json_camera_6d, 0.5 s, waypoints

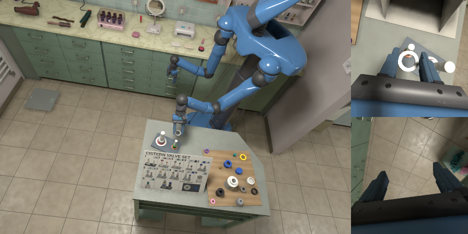R -40 -349 1974, -15 54 83, 49 77 -41, 94. L 18 103 1462, -11 94 32, -99 -7 -12, 43. Base. Camera 2287, 15 -54 -83
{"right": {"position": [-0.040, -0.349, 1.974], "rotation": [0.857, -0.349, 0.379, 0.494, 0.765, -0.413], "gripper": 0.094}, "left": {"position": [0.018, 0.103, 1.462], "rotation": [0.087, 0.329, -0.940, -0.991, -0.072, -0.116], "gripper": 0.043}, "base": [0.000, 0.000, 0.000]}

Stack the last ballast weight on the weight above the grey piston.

{"right": {"position": [-0.040, -0.349, 1.974], "rotation": [0.857, -0.349, 0.379, 0.494, 0.765, -0.414], "gripper": 0.094}, "left": {"position": [-0.072, 0.086, 1.434], "rotation": [0.059, 0.327, -0.943, -0.989, -0.107, -0.099], "gripper": 0.033}, "base": [0.000, 0.000, 0.000]}
